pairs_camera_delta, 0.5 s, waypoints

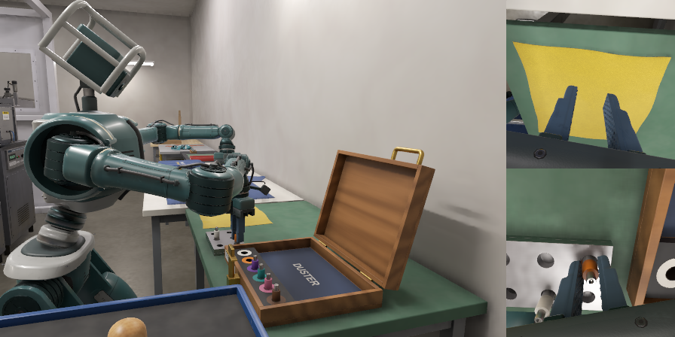R -45 196 981, -1 99 16, 54 14 -83, 17. L -108 56 1416, 1 99 -10, 99 0 11, 30. Base. Camera 387, 1 -99 -15

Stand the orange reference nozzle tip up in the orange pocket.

R: position x=+0 y=-24 z=-5 grip=-13 | L: position x=-1 y=-1 z=+0 rotation rx=+0.1 ry=+0.1 rz=-0.1 | base forward=-1 left=+0 turn_left=+0.0
